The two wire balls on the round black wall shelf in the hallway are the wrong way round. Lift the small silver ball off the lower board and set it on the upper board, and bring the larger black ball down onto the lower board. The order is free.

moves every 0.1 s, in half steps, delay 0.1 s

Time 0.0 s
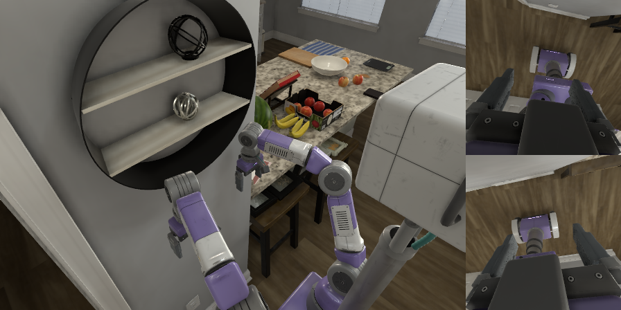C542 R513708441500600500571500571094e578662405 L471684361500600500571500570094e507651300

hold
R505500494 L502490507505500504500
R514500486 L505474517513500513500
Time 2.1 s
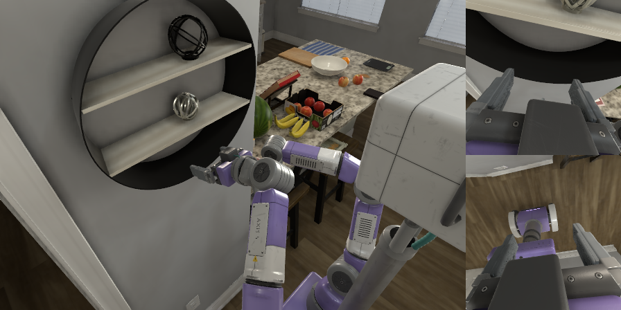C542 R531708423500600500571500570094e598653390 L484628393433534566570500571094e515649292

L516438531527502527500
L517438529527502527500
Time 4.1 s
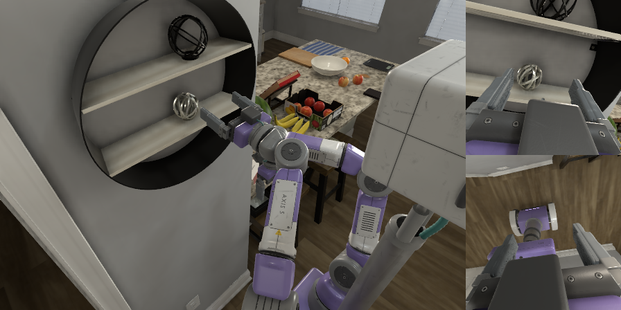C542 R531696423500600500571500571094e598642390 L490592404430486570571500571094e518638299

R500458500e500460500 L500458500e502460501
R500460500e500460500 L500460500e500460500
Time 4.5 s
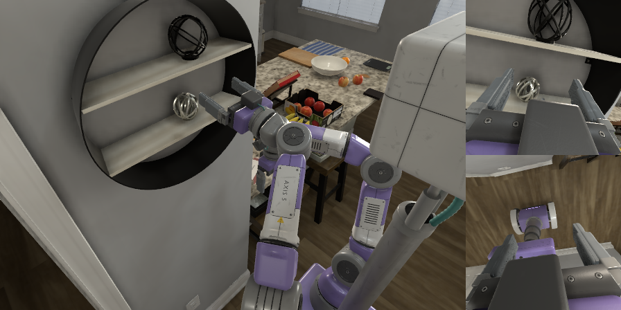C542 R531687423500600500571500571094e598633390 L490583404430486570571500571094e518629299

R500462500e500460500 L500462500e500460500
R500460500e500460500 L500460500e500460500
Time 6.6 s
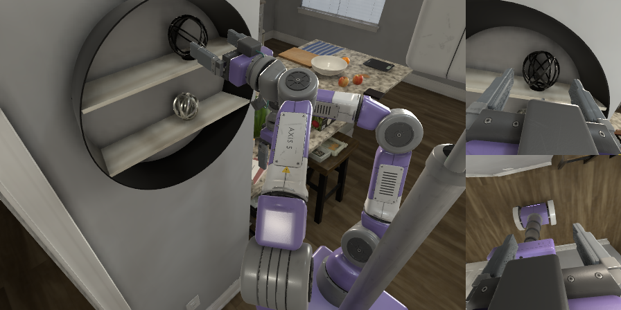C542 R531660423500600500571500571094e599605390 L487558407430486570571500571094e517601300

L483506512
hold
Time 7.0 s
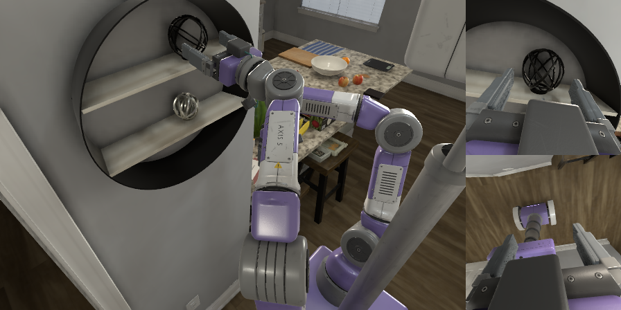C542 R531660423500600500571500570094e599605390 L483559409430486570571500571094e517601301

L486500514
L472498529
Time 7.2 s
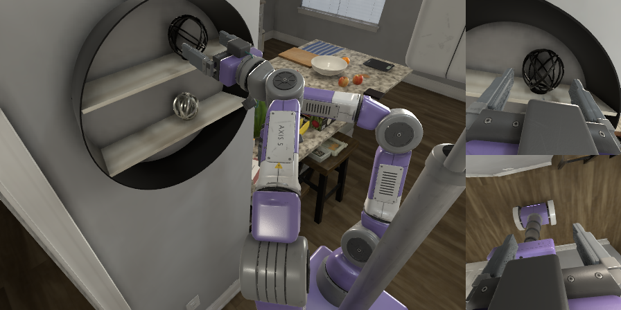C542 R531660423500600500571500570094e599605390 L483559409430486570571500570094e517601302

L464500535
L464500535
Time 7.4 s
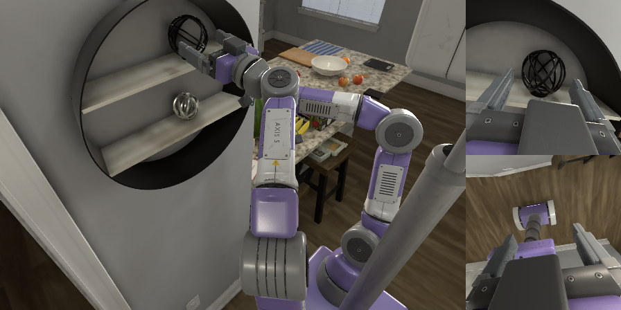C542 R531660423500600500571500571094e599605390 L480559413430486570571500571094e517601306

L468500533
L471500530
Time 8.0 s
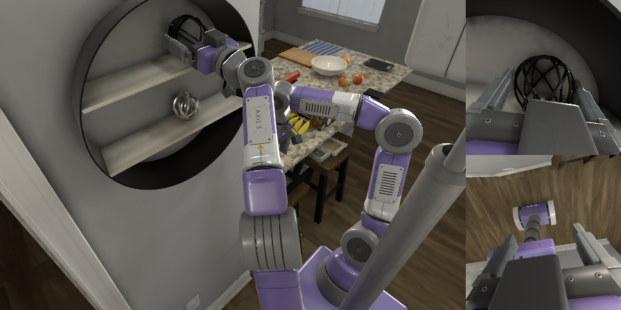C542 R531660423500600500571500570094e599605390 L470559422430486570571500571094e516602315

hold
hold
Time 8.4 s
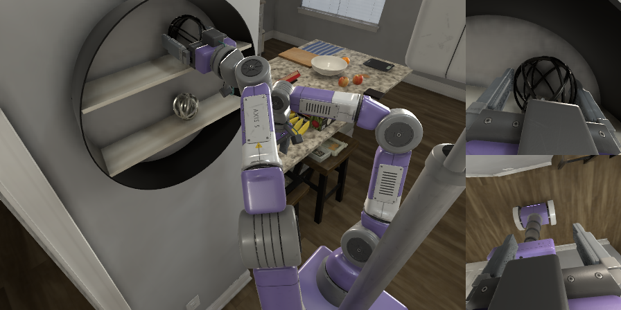C542 R531660423500600500571500570094e599605390 L470559422430486570571500571094e516602315

L500500500500500500495
hold
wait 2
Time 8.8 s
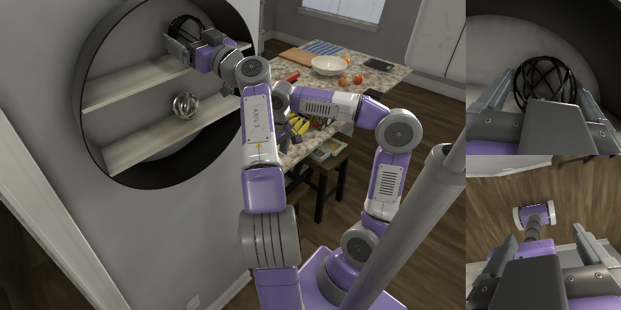C542 R531660423500600500571500570094e599605390 L470559422430486570571500571090e516602315

L499500502500500500495
hold
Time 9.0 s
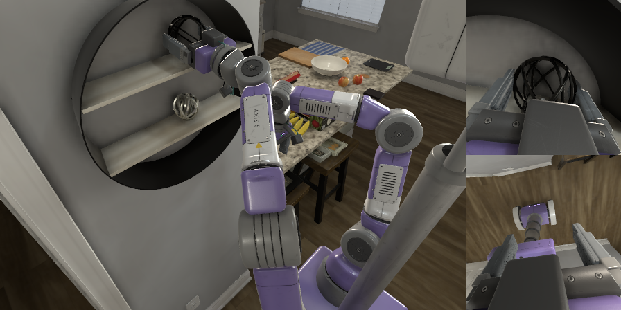C542 R531660423500600500571500570094e599605390 L470559422430486570571500571089e516602315

L500500500
hold
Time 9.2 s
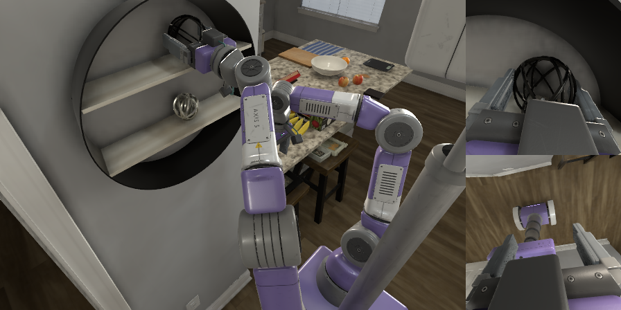C542 R531660423500600500571500570094e599605390 L470559422430486570571500571089e516602315

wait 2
L502494501
L502488501
L500490500
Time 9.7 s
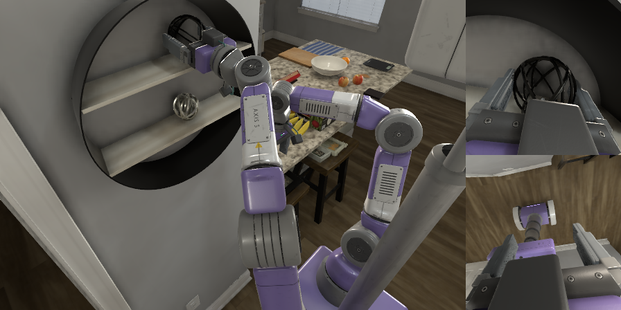C542 R531660423500600500571500570094e599605390 L470558422430486570571500571089e516603316

hold
hold
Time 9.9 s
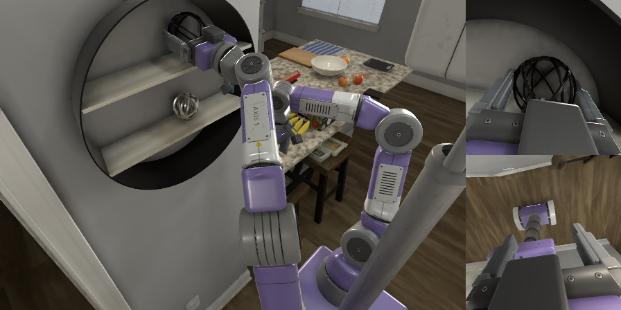C542 R531660423500600500571500570094e599605390 L470558423430486570571500571089e516603316

L515498484
L532498467
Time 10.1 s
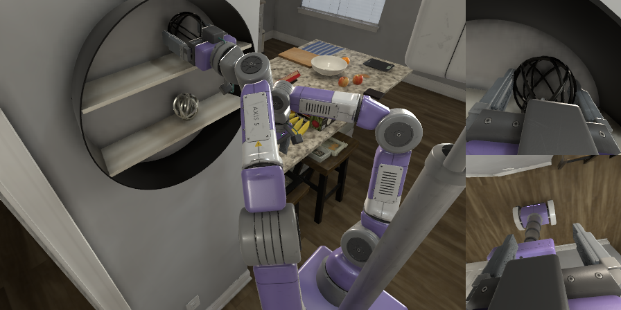C542 R531660423500600500571500571094e599605390 L470558422430486570571500571089e517602315

L554496446
L567498430
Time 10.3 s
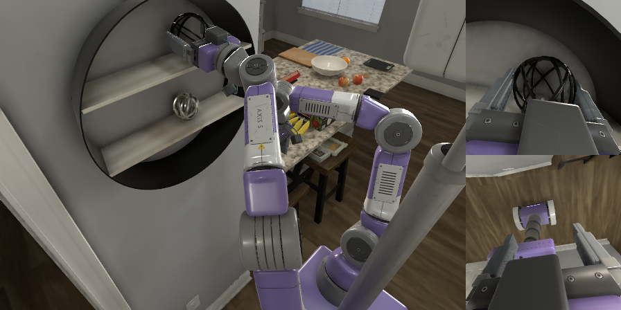C542 R531660423500600500571500570094e599605390 L474557418430486570571500571089e517601309

L565506419
L553520415
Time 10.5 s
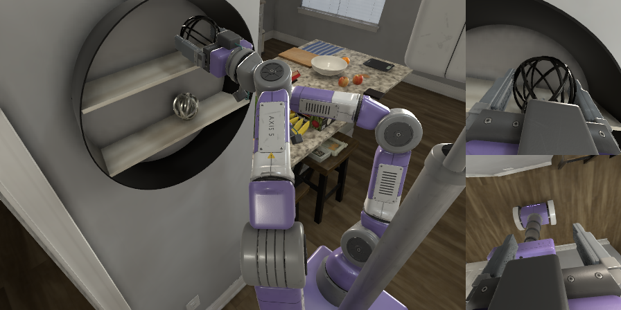C542 R531660423500600500571500571094e598605390 L482557410430486570571500570089e517601300

L525540415
L493558417
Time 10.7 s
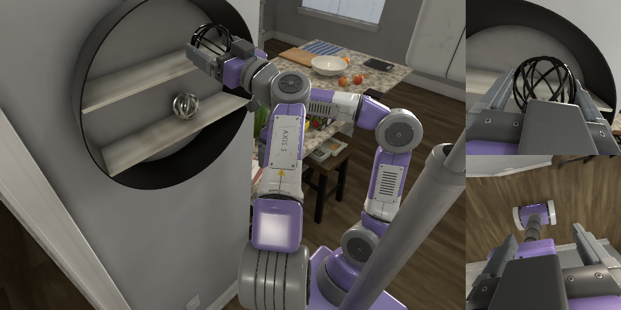C542 R531660423500600500571500571094e598605390 L488560400430485570571500570089e515602290

L465568426
L449574436
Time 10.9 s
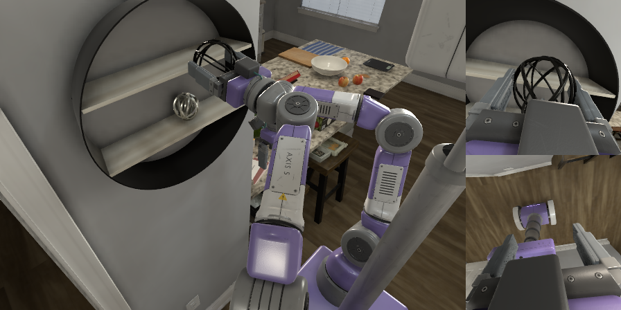C542 R531660423500600500571500571094e598605390 L486567391430485570571500570089e512604280

L443576444
L443576446
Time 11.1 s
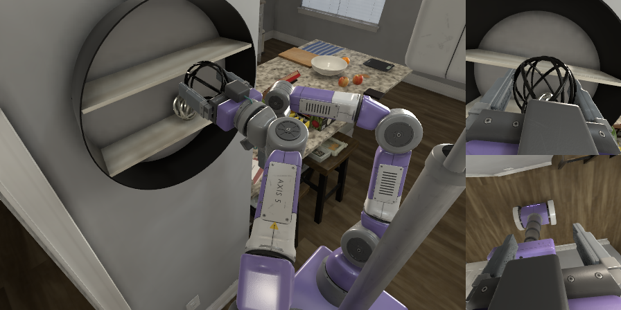C542 R531660423500600500571500571094e599605390 L480575385430485570571500570089e510608271

L442574445e480538432
L438572450
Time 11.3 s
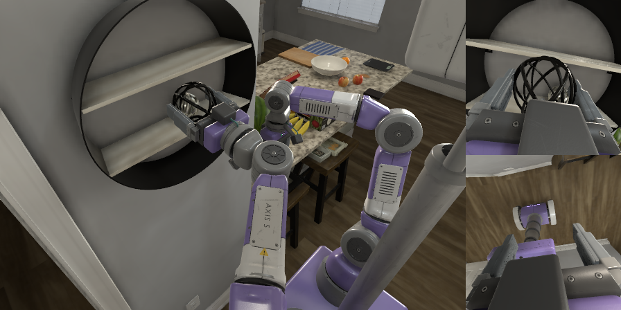C542 R531660423500600500571500570094e599605390 L474583379430486570571500571089e508612263

L426566474
L416556502
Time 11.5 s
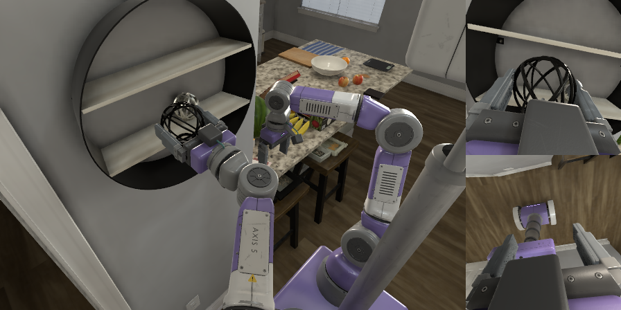C542 R531660423500600500571500570094e599605390 L467591374430486570571500570089e507615259

R500500503 L416538537
L420520561
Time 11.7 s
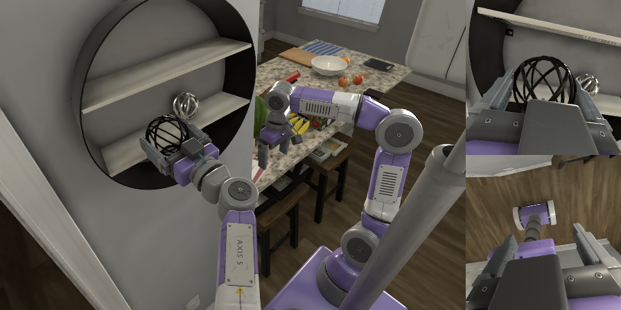C542 R531660423500600500571500570094e599605390 L457596375430486570571500571089e506613262

L434506563
L450502552
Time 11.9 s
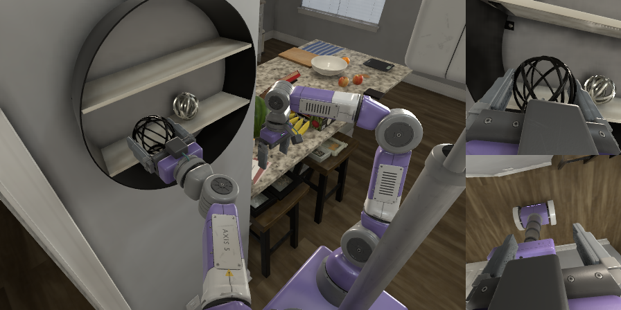C542 R531660423500600500571500570094e599605390 L449598382430486570571500571089e506609270

L467504535
L478506521
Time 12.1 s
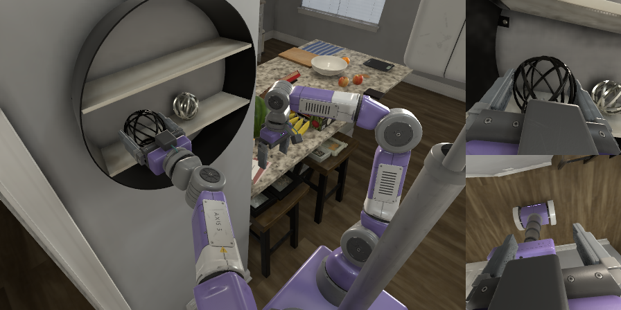C542 R531660423500600500571500571094e599605390 L444599387430486570571500571089e507607275

L488512511
L495516506
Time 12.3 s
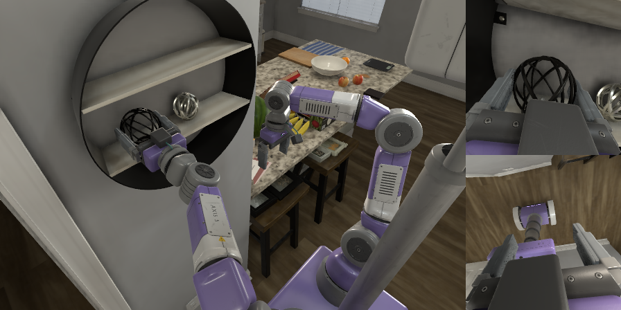C542 R531660423500600500571500571094e598605390 L442600389430486570571500570089e507606277

L499512504
hold
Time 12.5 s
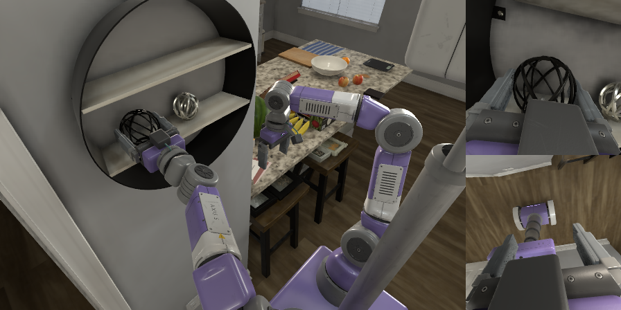C542 R531660423500600500571500570094e598605390 L441602390430486570571500571089e507606278

hold
hold
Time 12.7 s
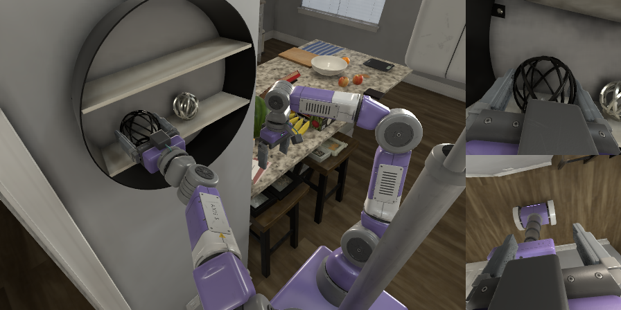C542 R531660423500600500571500570094e598605390 L441602390430486570571500571089e507606278

L500502500500500500510
hold
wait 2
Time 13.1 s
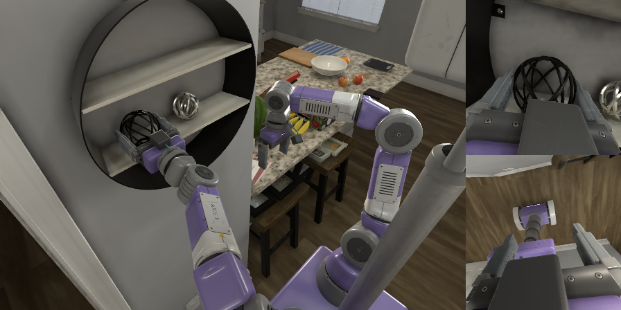C542 R531660423500600500571500570094e598605390 L441602390430486570571500571093e507606278

L500500500
hold
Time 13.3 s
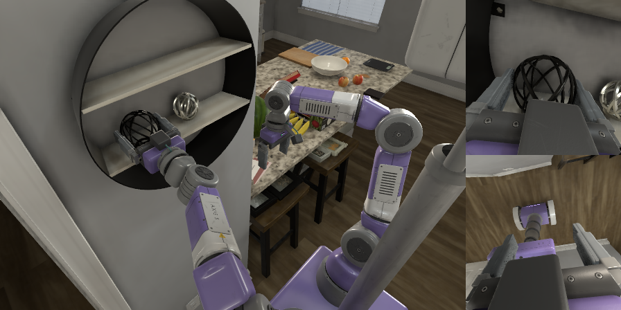C542 R531660423500600500571500570094e598605390 L441602390430486570571500571094e507606278

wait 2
L512500489
L526500474
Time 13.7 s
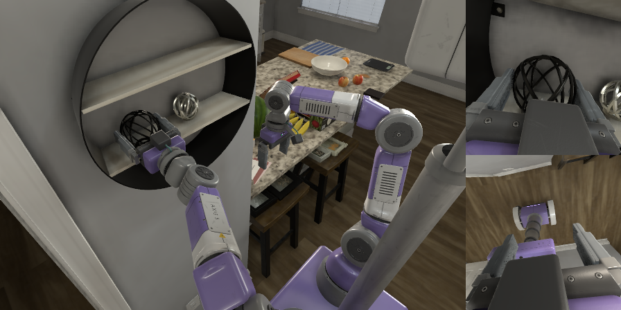C542 R531660423500600500571500571094e598605390 L442602389430486570571500571094e507607277

L542498457
L554498446
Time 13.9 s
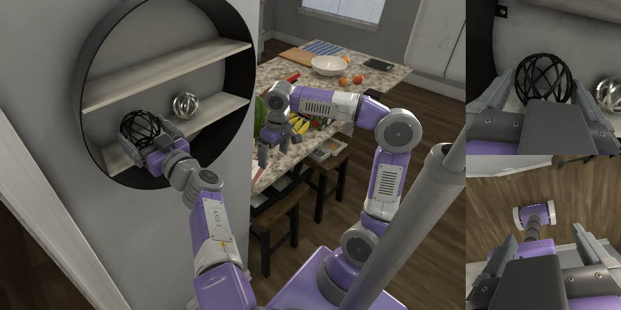C542 R531660423500600500571500571094e598605390 L447602385430486570571500571094e506609271

L569500450498500499500
L579502466495500496500
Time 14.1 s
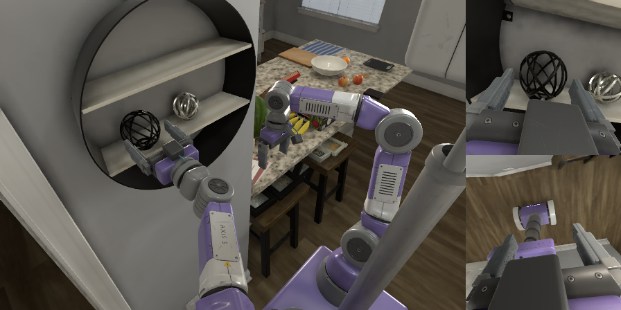C542 R531660423500600500571500570094e598605390 L454602379430486570571500571094e506612264

L579506507494500495500
L572508548493500492500
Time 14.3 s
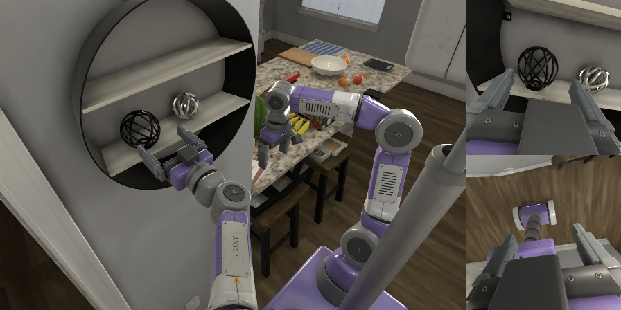C542 R531660423500600500571500570094e598605390 L462602378430489570571500571094e507613262

L565510576492500491500
L557510582492500491500
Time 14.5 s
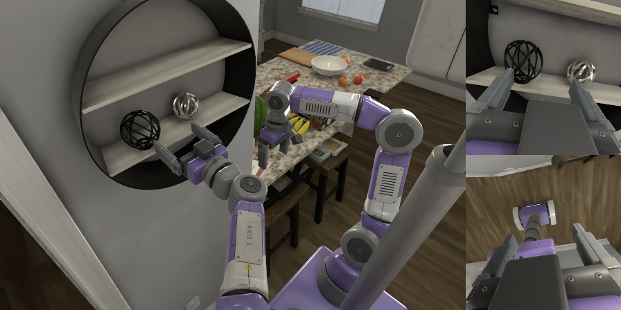C542 R531660423500600500571500571094e598605390 L469603386429494571571500571094e508609270

L550510581492500494500
L542510578494500495500
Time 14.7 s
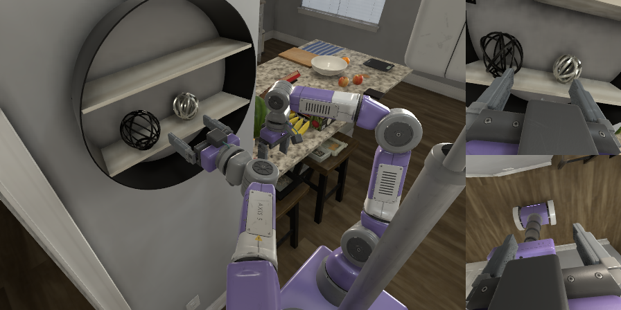C542 R531660423500600500571500570094e598605390 L475604395429498571571500571094e510605279

L522506572
L502504561498500499500
